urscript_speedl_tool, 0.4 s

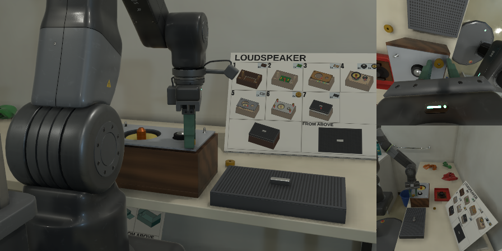R 0 258 851, 0 100 0, -7 0 -100, 36. Base. Camera 381, 0 26 97, 100 1 0

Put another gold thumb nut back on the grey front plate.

speedl(in_tool([0.007, -0.012, -0.062, 0.00, 0.00, -0.13]), a=5)
rq_move(171)
set_base([0.000, 0.000, 0.000])
